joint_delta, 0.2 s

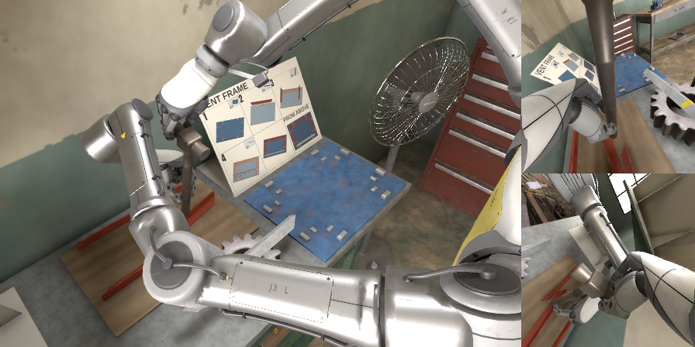R joints 141 18 -145 89 54 19 62, 682 153 380, 41 -3 -91, 6 100 0, 14, tips 15 29 134, 16 70 135, 7 49 67, -11 46 60. L joints 68 34 -40 61 103 -96 -51, 704 151 179, -26 2 -97, 6 100 0, 6, tips 16 -35 134, 18 -65 135, 7 -48 67, -11 -47 60. Torso joints 782. Base. Camera 177 543 834, 45 -58 -68, -79 -61 0

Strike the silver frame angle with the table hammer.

R501500502501500495498487t502526491i505472488m500500500r500499501 L498500499501499501499494t501461481i507539479m500500500r500500500 B500500500
